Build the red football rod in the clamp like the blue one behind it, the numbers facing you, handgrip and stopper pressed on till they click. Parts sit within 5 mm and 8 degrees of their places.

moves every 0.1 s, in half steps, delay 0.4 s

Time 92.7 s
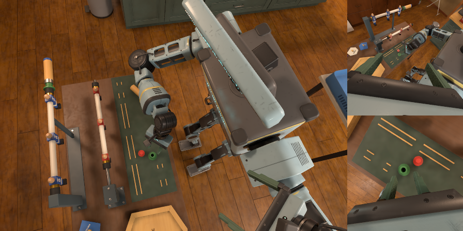C568 R504753302481593468414500551041e486709392 L551632251445567550561492579110e629651200

R492536488
R492540486
R492534488
R494530488
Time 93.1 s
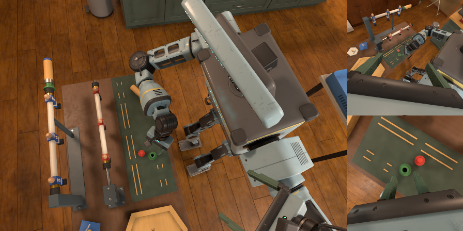C568 R505754302481593468414500551041e486710391 L551632252445567550561492579110e629651200

R494528490
R496516494
hold
R500500500
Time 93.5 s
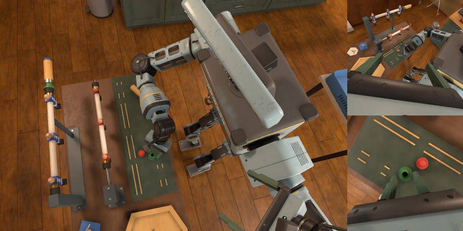C568 R503762299481593468414500551041e488713390 L551632252445567550561492579110e629651200

R500500500498500500460
hold
hold
hold
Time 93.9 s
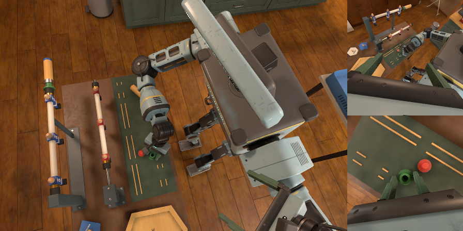C568 R502765298481593468414500551041e489715389 L551632252445567550561492579110e629651200

hold
hold
hold
hold
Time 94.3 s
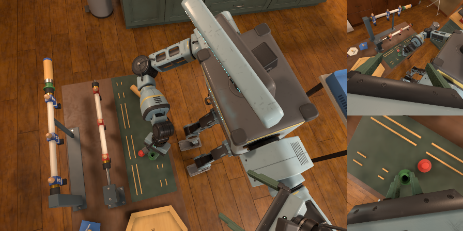C568 R502765298481592467414501551023e489715390 L551632252445567550561492579110e629651200

R498474506
R492452514498502500500
R479454532488510498500
R469470551478518493500
R460480567472520491500e509496620
R456484571470520491500e519492626
R456484569468520489500e529490625
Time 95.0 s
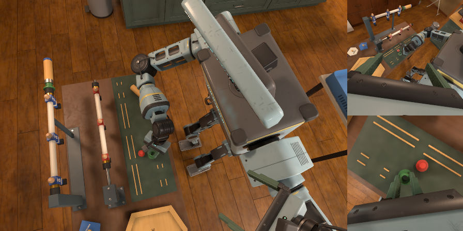C568 R501760299481592466414501551023e488713391 L551632251445567550561492579110e629651200

R456484571468520487500e539484623
R456482571470518487500e543474615
R456484571470516487500e548466605
R456484571470516485500
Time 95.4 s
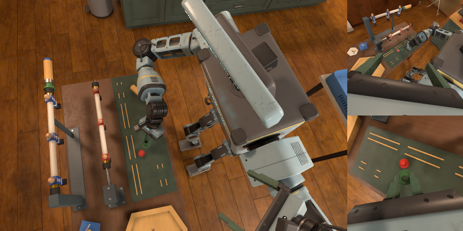C568 R493755312480586452423517561023e489711414 L551632252445567550561492579110e629651200

R456482573470516485500
R456482573470516483500
R458484569470514483500
R463484557474510485500
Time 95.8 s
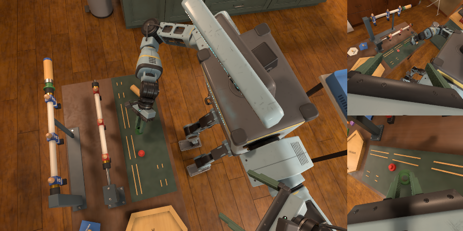C568 R484751328481575436435538565023e499706440 L551632252445566550561492579110e629651200

R469488547480508488500
R473488541482508490500
R477492539484508490500
R475490537484506488500e526504517
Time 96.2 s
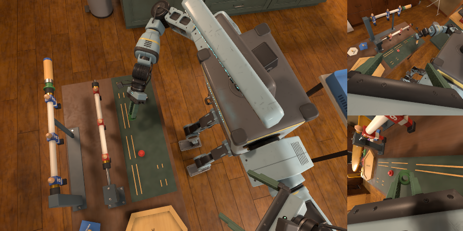C568 R475748343481562424448560561023e509696457 L551632252445566550561492579110e629651200

R475490535482504488500e530516515
R475490539480504488500e530518513
R467486547476506483500e528518511
R461486553472506479500
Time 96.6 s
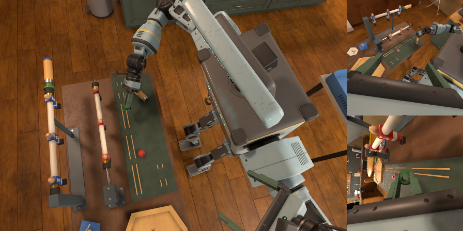C568 R468745353481552417458572555023e514690462 L551632251445567550561492579110e629651200

R453482559472506479500
R447482563472506479500
R440482567472504479500
R434482566471502477500
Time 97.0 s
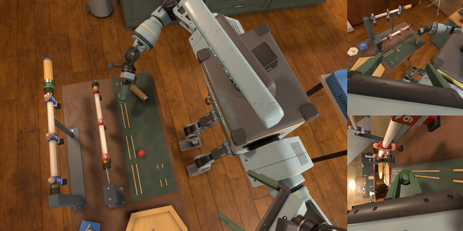C568 R462743362483542411468583545023e520694465 L551632252445567550561492579110e629651200

R431482560471502477500
R433486552473502475500
R435490542475500475500
R441494525478498479500
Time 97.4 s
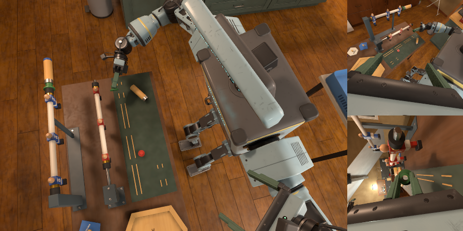C568 R450740376485525404485595528023e522698464 L551632252445567550561492579110e629651200

R450500499486500490500
R462502483
R482502486
R496502496502500500500
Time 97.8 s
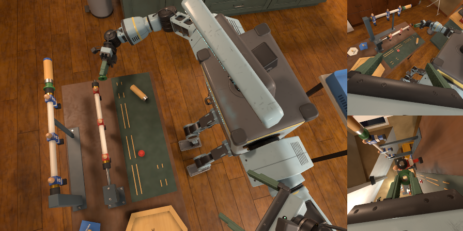C568 R436737388487507401503600507023e514707455 L551632252445567550561492579110e629651200

hold
hold
R500500496
R500500492
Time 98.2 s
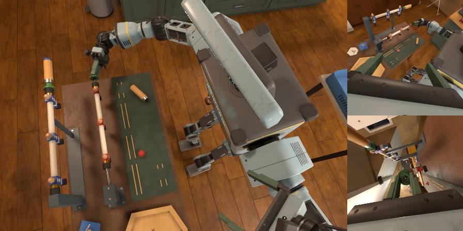C568 R428737386488502401507600501023e507710447 L550632251445567550561492579110e629651200

R502500490
R502500490
R502500490
R504500490
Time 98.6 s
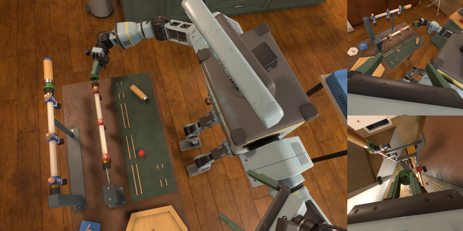C568 R428737386488503401507600502023e507710447 L551632252445567550561492579110e629651200

R504500488
R502500490
R502500494
hold
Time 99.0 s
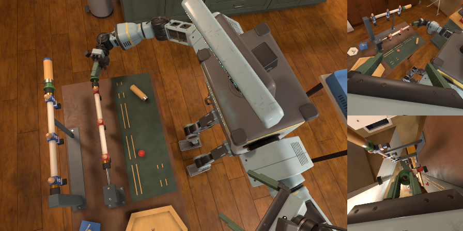C568 R428737384488503401507600502023e507711447 L551632252445567550561492579110e629651200

R500500500
hold
R500500496
R504500480
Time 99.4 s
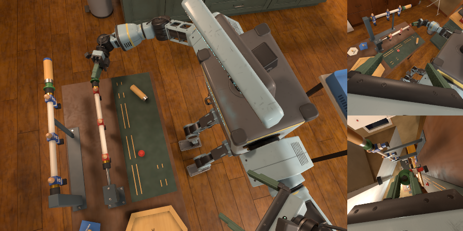C568 R429737382488503401507600502023e508711447 L551632252445567550561492579110e629651200

R509500462
R511500456
R511500460500500500514
R507500476
hold
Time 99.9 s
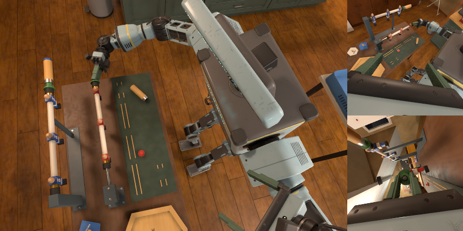C568 R429737379488503401507600502023e508711447 L551632252445567550561492579110e629651200

hold
hold
hold
R503500528
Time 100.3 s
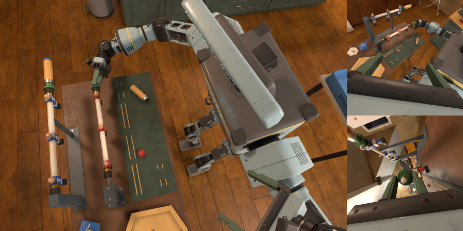C568 R431737372488503401507600502037e509712447 L551632252445567550561492579110e629651200

R509500552502500502509
R519504552510498512500
R529508537517494526500
R534512519527488541500
R534516503533484547500
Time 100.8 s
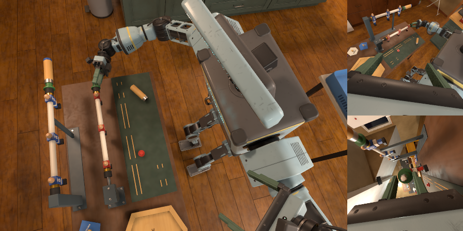C568 R432737376488503401507600502038e509712448 L550632251445567550561492579110e629651200

R536516497535480549500
R538518499533478549500
R540518499531474549500
R538516497531472549500
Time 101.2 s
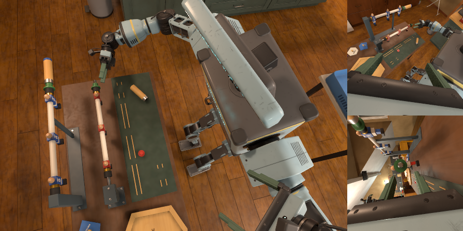C568 R438739383492516402483597517046e514708454 L551632252445567550561492579110e629651200

R538516497531470547500
R538516499529468545500
R538516499527464543500
R538516501527460541500
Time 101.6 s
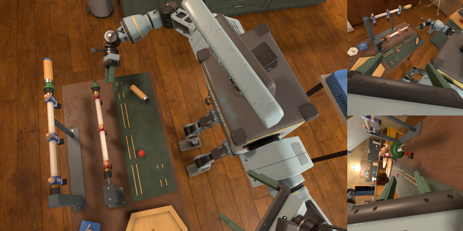C568 R445742383498535406450581531046e516702460 L551632252445567550561492579110e629651200

R538516501527458541500
R540514499525456539500
R540514499525454535500
R538514501523452533500
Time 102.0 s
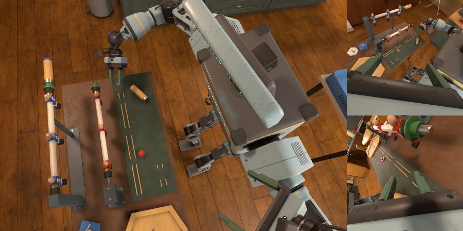C568 R455746382505557418416546527046e518697463 L551632252445567550561492579110e629651200

R538516503523450531500
R538516503521448529500
R538514501521446527500
R538512501519446522500e486498492
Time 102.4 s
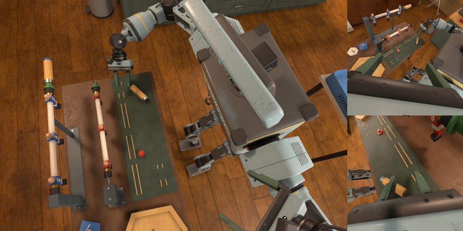C568 R463749382512573433401516501046e518694464 L551632252445567550561492579110e629651200

R538512501520444520500
R538512503518444518500
R534512503516450512500
R526508503512462508500
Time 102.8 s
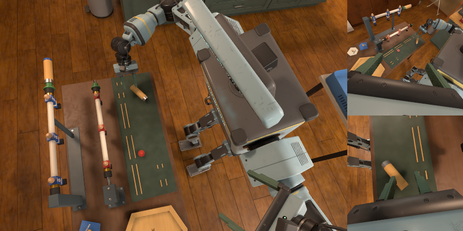C568 R472752383518586452407498462046e517693463 L551632252445567550561492579110e629651200

R514504500506478504500
hold
hold
hold
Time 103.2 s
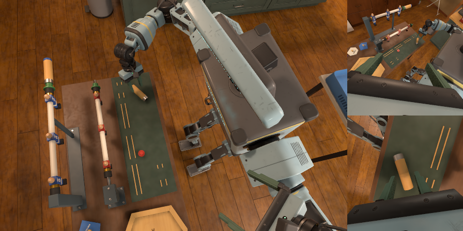C568 R479755383522593471429494429046e514694461 L551632252445567550561492579110e629651200

R504518494
R508536488
R510542488
R508536490
R508532492
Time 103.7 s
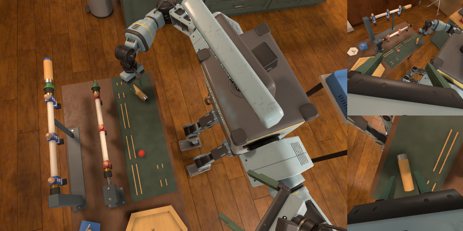C568 R480755384523594473434495425046e513695460 L551632252445567550561492579110e629651200

R508528492
R504518496
hold
hold
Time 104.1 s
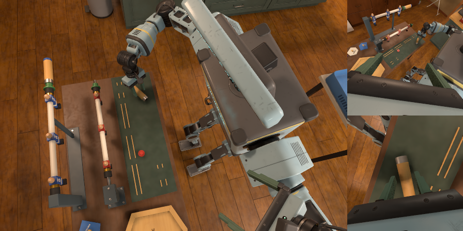C568 R482762381523594473434494425046e513699459 L551632252445567550561492579110e629651200

R500498500500500500460
R500500500500500500460
R500500500500500500460
R500500500502500500469
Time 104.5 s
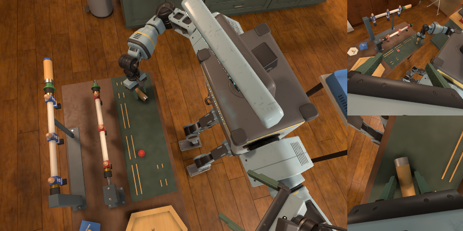C568 R483767380523594473434494425046e513701458 L551632252445567550561492579110e629651200

hold
R500500500500500500500
hold
hold
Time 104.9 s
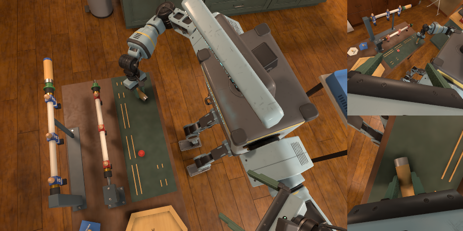C568 R483767380523594473434494425030e513701458 L551632252445567550561492579110e629651200

R500476500
R494450502
R472440509500508502500
R447446521500518504500
R425454528498524506500
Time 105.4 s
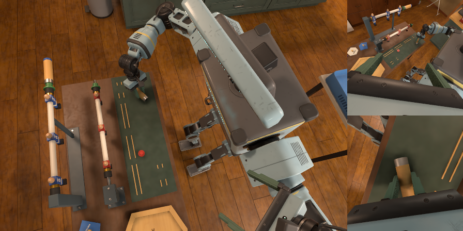C568 R483767380523594473434495425030e513701458 L551632252445567550561492579110e629651200

R413462532498526506500
R411468534498528506500
R409468534498530508500
R411468534498528508500
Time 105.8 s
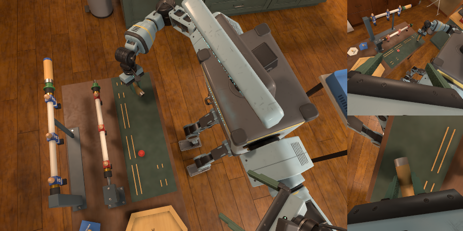C568 R477755382519594472429494430030e513696459 L551632251445567550561492579110e629651200

R409466536496528508500
R411468534496528506500
R413470532496528506500
R422474520496524506500
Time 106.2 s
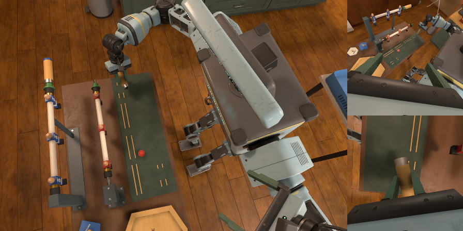C568 R458748390509594468416489446030e511694459 L551632252445567550561492579110e629651200

R430480508496520504500
R446490491498512502500
R462496479
R480500484
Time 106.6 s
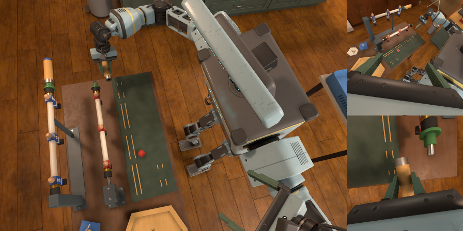C568 R438741397498593464408484465030e506694455 L551632252445567550561492579110e629651200

hold
R500500500500500502500
hold
hold
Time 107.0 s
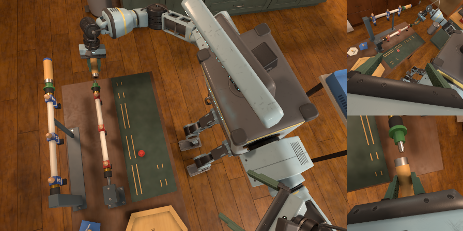C568 R426739396493593463405482475030e500695448 L550632252445567550561492579110e629651200

R502500496
R502500492
R504500490
R504498488
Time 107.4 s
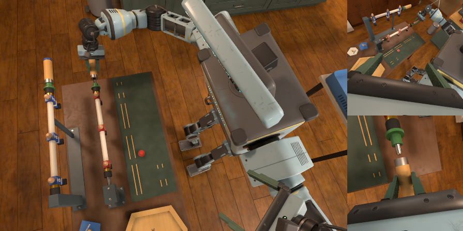C568 R425739395492593463405481475030e499695448 L551632252445567550561492579110e629651200

R502500488
R502500488
R502500490
R502500488
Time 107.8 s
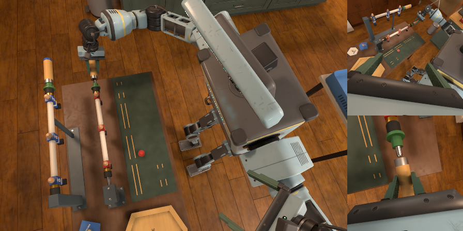C568 R425739394492593463405481475030e499696447 L551632252445567550561492579110e629651200

R502500492
hold
hold
R507500478
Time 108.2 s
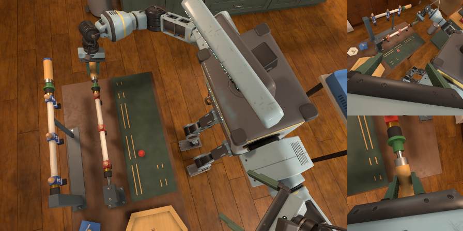C568 R426739391492593463405481475030e499696447 L551632252445567550561492579110e629651200

R511500456
R513500446
R513498448
R511498454
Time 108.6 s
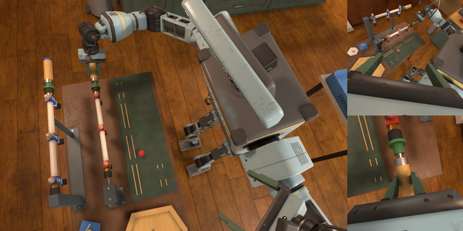C568 R426739390492593463405481475030e499696446 L551632252445567550561492579110e629651200

R509500464
R507500476
R507500476
hold
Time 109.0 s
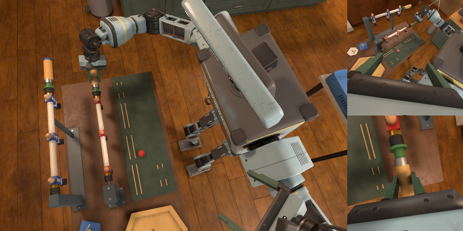C568 R429739380492593463405481475030e497698443 L551632252445567550561492579110e629651200

hold
hold
R502500490
R500500500
